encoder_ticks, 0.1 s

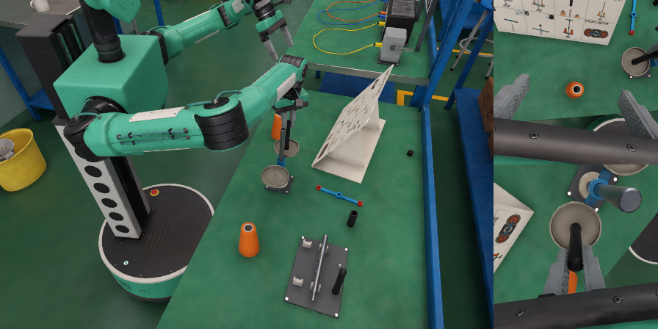R joints 109 12 -104 86 -72 82 133, 598 20 218, 1 -1 -100, -89 -46 0, 16. L joints 90 56 -56 117 -93 95 34, 562 248 371, 47 -21 -86, -42 -91 -1, 108. Torso joints 513. Base. Camera 580 -874 921, -10 70 -71, 99 12 -2
3283,2189,863,3023,1230,2982,3557,16,3072,2685,1406,3377,985,3126,2435,108,513,0,0,2048

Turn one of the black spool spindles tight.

3283,2188,863,3019,1239,2984,3581,0,3072,2685,1406,3377,985,3126,2435,108,513,0,0,2048
